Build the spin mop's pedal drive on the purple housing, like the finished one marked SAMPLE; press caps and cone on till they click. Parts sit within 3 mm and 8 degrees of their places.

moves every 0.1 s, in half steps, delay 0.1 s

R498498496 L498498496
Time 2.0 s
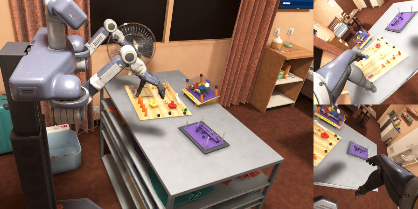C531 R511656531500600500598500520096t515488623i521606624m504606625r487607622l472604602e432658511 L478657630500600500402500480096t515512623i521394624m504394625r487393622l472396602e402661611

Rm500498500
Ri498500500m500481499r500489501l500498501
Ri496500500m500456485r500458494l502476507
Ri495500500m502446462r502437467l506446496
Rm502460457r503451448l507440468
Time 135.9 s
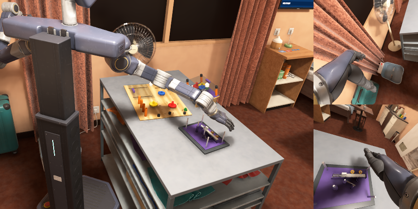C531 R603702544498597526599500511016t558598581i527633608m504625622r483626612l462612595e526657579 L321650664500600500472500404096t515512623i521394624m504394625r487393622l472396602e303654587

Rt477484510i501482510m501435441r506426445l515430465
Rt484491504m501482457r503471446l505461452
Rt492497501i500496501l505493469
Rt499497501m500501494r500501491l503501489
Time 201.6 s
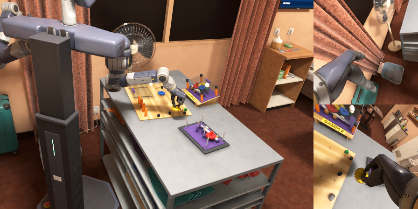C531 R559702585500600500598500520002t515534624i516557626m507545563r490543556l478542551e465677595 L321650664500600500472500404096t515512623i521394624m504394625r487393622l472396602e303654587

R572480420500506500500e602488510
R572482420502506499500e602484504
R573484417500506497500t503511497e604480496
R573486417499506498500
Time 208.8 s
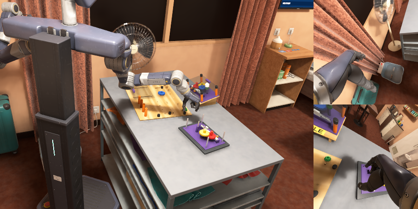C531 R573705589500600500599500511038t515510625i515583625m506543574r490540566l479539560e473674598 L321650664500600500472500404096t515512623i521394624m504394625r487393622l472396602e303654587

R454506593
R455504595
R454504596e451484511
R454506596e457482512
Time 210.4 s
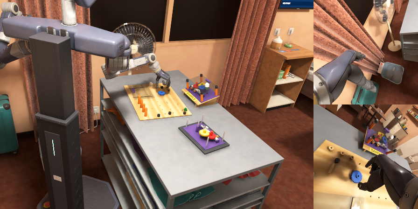C531 R536714665500600499599500511038t515510625i515583625m506543574r490540566l479539560e455664605 L321650664500600500472500404096t515512623i521394624m504394625r487393622l472396602e303654587

hold
hold
hold
hold
hold
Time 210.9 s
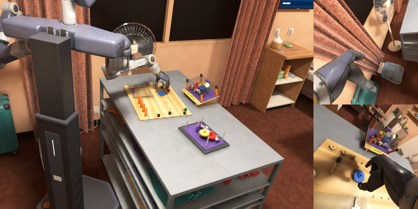C531 R536715665500600500599500511038t515510625i515583625m506543574r490540566l479539560e455664605 L321650664500600500472500404096t515512623i521394624m504394625r487393622l472396602e303654587

hold
hold
R503498498
hold
R503498498
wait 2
R499522496
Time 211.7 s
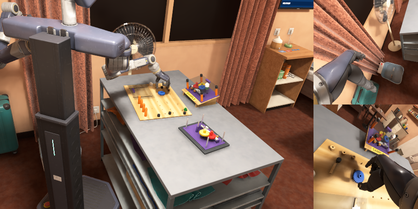C531 R536715665500600500599500511038t515510625i515583625m506543574r490540566l479539560e455664605 L321650664500600500472500404096t515512623i521394624m504394625r487393622l472396602e303654587

R499546496
R501548494
R500534497
R500516497
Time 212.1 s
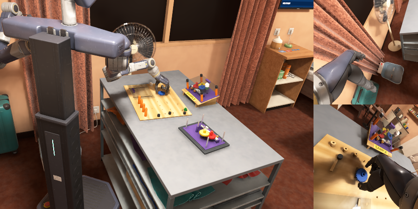C531 R536723665500600500599500511038t515510625i515583625m506543574r490540566l479539560e457667603 L321650664500600500472500404096t515512623i521394624m504394625r487393622l472396602e303654587

R500504497
hold
hold
Rt500505500i500496500
Ri500495500
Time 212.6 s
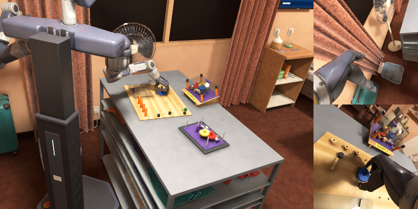C531 R536724665500600500599500511036t515511625i515582625m506543574r490540566l479539560e457667603 L321650664500600500472500404096t515512623i521394624m504394625r487393622l472396602e303654587

Rt500505500i500495500
Rt500504500i500495500
Rt500504500i500495500
Rt500504500i500495500
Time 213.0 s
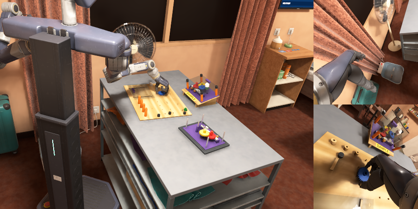C531 R536724665500600500599500511028t515517625i515575626m506543574r490540566l479539560e457667603 L321650664500600500472500404096t515512623i521394624m504394625r487393622l472396602e303654587

Rt500501500i500498500
Rt500505499i500494499m500500499r500500499l500500499
Rt501510498i501490498m500500497r500500497l501500497
Rt500512498i501489498
Rt500513498i501488498m500500497r500500497l501501497
Rm500500497r500500497
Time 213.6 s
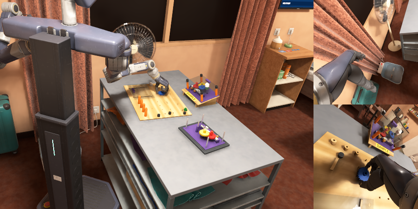C531 R536724665500600500599500511026t515518624i515574625m506543571r490540563l479539557e457667603 L321650664500600500472500404096t515512623i521394624m504394625r487393622l472396602e303654587

Rt501512498m500500497l500500498
Rm500500497r500500497l500500498
hold
R502494496m500500497r500501497l500501498e496492505
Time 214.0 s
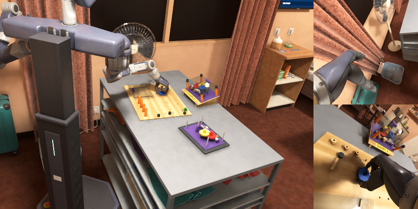C531 R536724665500600500599500511026t515518624i515574625m506543567r490540559l479540554e457667603 L321650664500600500472500404096t515512623i521394624m504394625r487393622l472396602e303654587

R506472491
R510452483m500500497l500501498
R523454453m500501498r500501499
R539464424
